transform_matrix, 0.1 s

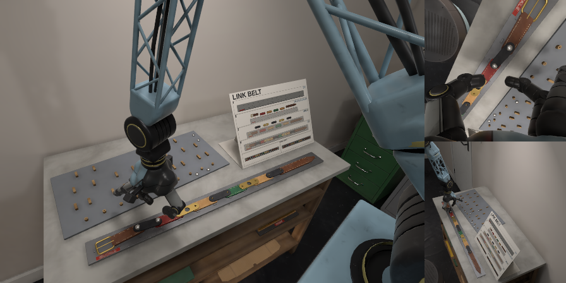R 559 104 79, 3 1 -100, 95 32 3, 37, tips 0 -31 158, 30 125 157, 0 29 160, -30 124 157. Camera 161 298 633, 57 -57 -59, -67 -74 6
matrix: -0.321 0.947 0.034 0.559 0.947 0.321 0.007 0.104 -0.004 0.034 -0.999 0.079; gripper: 0.037; thumb: 0.000 -0.031 0.158; index: 0.030 0.125 0.157; middle: 0.000 0.029 0.160; ring: -0.030 0.124 0.157

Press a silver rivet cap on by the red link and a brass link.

matrix: -0.047 0.998 0.034 0.570 0.999 0.047 -0.003 0.151 -0.004 0.034 -0.999 0.071; gripper: 0.038; thumb: 0.000 -0.032 0.158; middle: 0.000 0.030 0.161
